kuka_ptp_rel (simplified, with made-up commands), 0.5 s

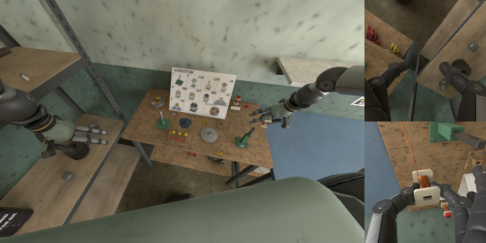R joints -9 111 -16 109 -48 9 45, 440 -534 992, 21 3 -98, 36 93 11, 11, tips 0 -15 144, 23 79 145, 0 13 147, -23 79 145. L joints 137 67 -130 128 -82 15 65, 405 348 1077, 1 0 -100, -15 99 0, 44, tips 0 32 145, 23 -103 129, 0 -30 146, -23 -103 129. Torso joints 797. Base. Head -10 53. Camera 127 -14 1516, 59 -11 -80, -18 -98 0

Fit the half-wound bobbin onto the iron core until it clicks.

R: PTP_REL {A1 7.52, A2 3.26, A3 1.68, A4 14.47, A5 -4.60, A6 -1.64, A7 12.39}
R: GRIP(0.0)
L: PTP_REL {A1 -0.08, A2 -0.14, A3 0.01, A4 -0.09, A5 0.07, A6 0.02, A7 0.04}
